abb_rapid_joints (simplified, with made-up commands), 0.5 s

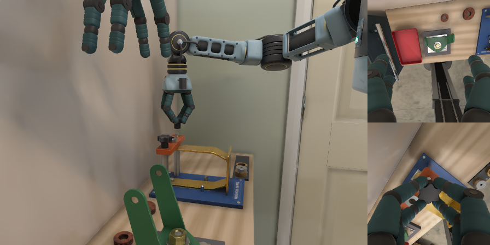R joints 66 47 -63 84 -107 96 -12, 536 -275 198, 0 0 -100, -71 -71 0, 7, tips 20 -9 132, 19 14 130, -19 13 133, -19 -11 130. L joints 111 43 -91 107 -71 98 -25, 428 142 378, 0 0 -100, 0 -100 0, 112, tips 19 66 131, 19 -66 131, -19 -66 131, -19 66 131. Torso joints 831. Base. Camera 227 471 349, 35 -91 -20, -93 -36 1
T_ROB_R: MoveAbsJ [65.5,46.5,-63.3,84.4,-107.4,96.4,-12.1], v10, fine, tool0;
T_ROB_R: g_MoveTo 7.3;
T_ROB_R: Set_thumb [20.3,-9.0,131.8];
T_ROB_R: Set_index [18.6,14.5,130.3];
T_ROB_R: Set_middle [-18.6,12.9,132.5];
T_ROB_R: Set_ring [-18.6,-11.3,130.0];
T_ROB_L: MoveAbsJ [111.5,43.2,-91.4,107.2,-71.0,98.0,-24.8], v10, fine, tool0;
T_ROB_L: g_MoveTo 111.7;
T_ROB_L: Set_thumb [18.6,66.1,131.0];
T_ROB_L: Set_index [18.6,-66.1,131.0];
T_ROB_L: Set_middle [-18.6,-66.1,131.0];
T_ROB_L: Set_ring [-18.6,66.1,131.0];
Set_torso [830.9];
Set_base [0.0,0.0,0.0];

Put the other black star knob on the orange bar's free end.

T_ROB_R: MoveAbsJ [64.7,46.3,-63.6,83.9,-107.9,95.1,-12.3], v20, fine, tool0;
T_ROB_R: g_MoveTo 0.5;
T_ROB_R: Set_thumb [18.5,4.3,125.8];
T_ROB_R: Set_index [18.6,0.5,125.0];
T_ROB_R: Set_middle [-18.6,-8.0,122.7];
T_ROB_R: Set_ring [-18.6,1.9,124.1];
Set_base [-0.1,0.0,0.0];
